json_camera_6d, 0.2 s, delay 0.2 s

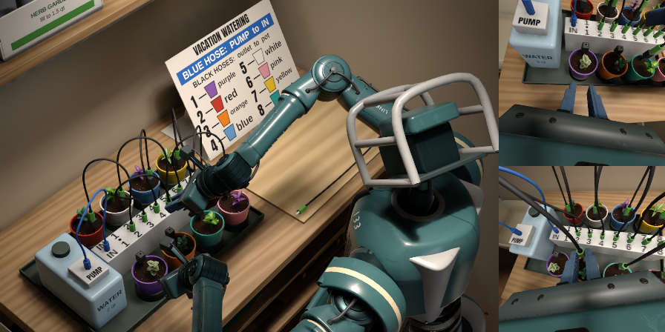R -171 86 1765, -66 36 66, 33 -65 68, 14. L -165 241 1693, -42 17 89, 78 -43 45, 22. Base. Camera 1488, 1 -72 -69
{"right": {"position": [-0.171, 0.086, 1.765], "rotation": [-0.677, -0.667, -0.312, 0.329, -0.653, 0.682], "gripper": 0.014}, "left": {"position": [-0.165, 0.241, 1.693], "rotation": [-0.462, -0.885, -0.047, 0.783, -0.433, 0.447], "gripper": 0.022}, "base": [0.000, 0.000, 0.000]}

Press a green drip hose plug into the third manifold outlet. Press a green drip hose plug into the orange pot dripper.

{"right": {"position": [-0.183, 0.097, 1.787], "rotation": [-0.665, -0.678, -0.313, 0.345, -0.650, 0.677], "gripper": 0.000}, "left": {"position": [-0.165, 0.245, 1.691], "rotation": [-0.465, -0.885, -0.036, 0.786, -0.431, 0.443], "gripper": 0.022}, "base": [0.000, 0.000, 0.000]}
